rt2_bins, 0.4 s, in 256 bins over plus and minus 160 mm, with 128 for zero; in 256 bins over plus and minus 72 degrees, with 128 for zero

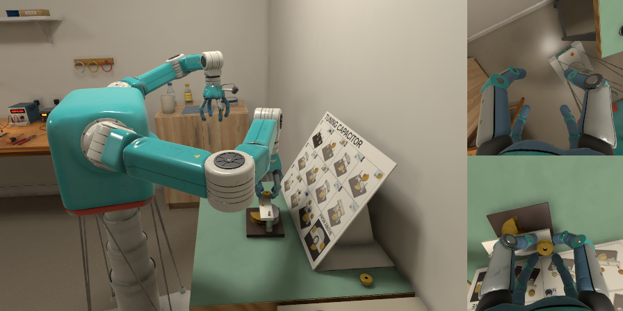R 437 -279 930, -1 -1 -100, 97 26 -1, 37, tips 0 -25 123, 25 0 123, 0 25 123, -25 0 123. L 401 161 1049, 0 0 -100, 17 -98 0, 80, tips 0 46 123, 47 0 124, 0 -47 124, -47 0 124. Base. Camera 123 -1006 1376, 26 88 -39, 95 -30 -3

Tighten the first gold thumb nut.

0 128 128 125 128 128 127 240 128 137 125 117 128 124 128 117 124 139 128 124 128 128 128 128 128 128 93 128 128 128 128 128 128 128 128 128 128 128 128 128 128 128
